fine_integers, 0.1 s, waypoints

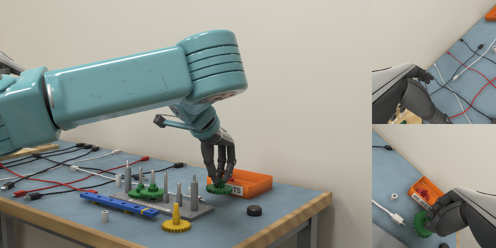R 618 -247 63, 8 0 -100, 100 -4 8, 5, tips 16 37 124, 24 56 125, 7 56 125. L 459 292 206, 0 0 -100, -100 0 0, 96, tips 15 12 123, 21 -106 124, 4 -106 125. Base. Camera -269 -860 375, 77 61 -17, 62 -78 -1
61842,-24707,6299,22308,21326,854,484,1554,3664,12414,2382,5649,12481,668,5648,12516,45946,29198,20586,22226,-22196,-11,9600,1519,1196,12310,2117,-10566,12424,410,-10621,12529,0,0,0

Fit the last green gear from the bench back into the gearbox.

58766,-21647,9498,23004,20679,842,0,1554,4664,12114,2282,5149,12381,632,5130,12315,46008,29230,20551,22222,-22195,-4,9600,1519,1196,12310,2117,-10566,12424,410,-10620,12529,-23,12,-1
